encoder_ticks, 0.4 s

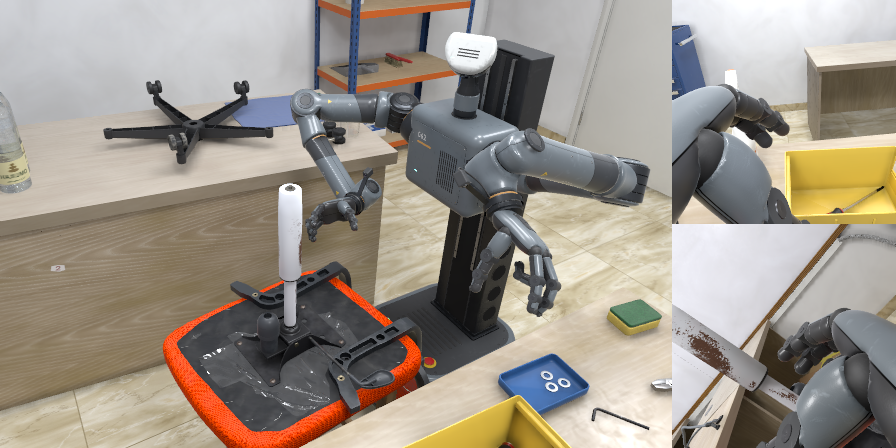R joints 82 55 -112 129 -36 -74 -145, 490 57 850, 45 89 -1, 89 -45 0, 83, tips 17 -3 123, 28 96 125, 6 96 125, -17 97 121. L joints 101 114 -79 97 -127 91 -73, 507 601 1038, 53 29 -80, 22 -95 -20, 88, tips 16 5 123, 28 -99 125, 6 -99 125, -13 -40 66. Torso joints 423. Camera 1092 1025 1584, -45 -71 -54, -86 52 3
2979,2670,768,3513,1639,1209,400,83,17,-3,123,28,96,125,6,96,125,-17,97,121,3193,3344,1155,3152,606,3080,1223,88,16,5,123,28,-99,125,6,-99,125,-13,-40,66,423

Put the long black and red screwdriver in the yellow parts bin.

done
